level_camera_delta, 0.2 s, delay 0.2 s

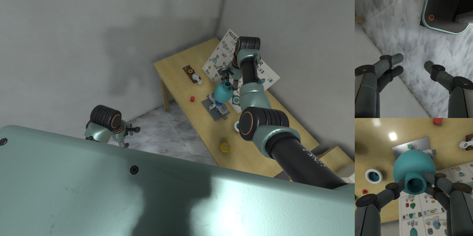R 255 645 478, 0 100 2, -29 -2 96, 25, tips 0 -21 144, 12 22 146, -12 22 146. L -228 687 208, 0 100 0, -3 0 -100, 34, tips 0 26 145, 12 -25 147, -12 -25 146. Base. Camera 1605, 0 91 41, 100 0 0

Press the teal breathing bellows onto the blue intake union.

R500514500501500500485t500525489i500478492m500477491 L500500500500500500499t500500501i500500500m500500500
